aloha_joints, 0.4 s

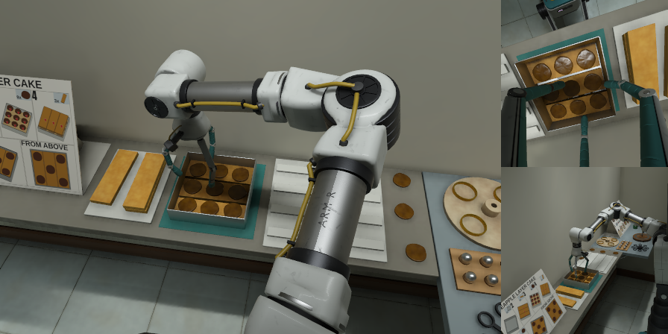R joints 112 21 -108 101 103 -76 35, 590 -4 880, 0 0 -100, 75 66 -1, 91, tips 0 -52 199, 45 26 200, -45 26 200. Torso joints 276. Base. Camera 8 -210 1610, 64 9 -77, 11 -99 -2
[1.951, 0.367, -1.892, 1.766, 1.791, -1.320, 0.605, 0.52, 0.000, -0.052, 0.199, 0.045, 0.026, 0.200, -0.045, 0.026, 0.200, 0.276, 0.000, 0.000, 0.000]

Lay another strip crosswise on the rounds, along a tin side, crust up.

[1.911, 0.238, -1.845, 1.672, 1.788, -1.348, 0.311, 0.52, 0.000, -0.051, 0.199, 0.045, 0.026, 0.199, -0.045, 0.026, 0.200, 0.277, 0.000, 0.000, 0.000]
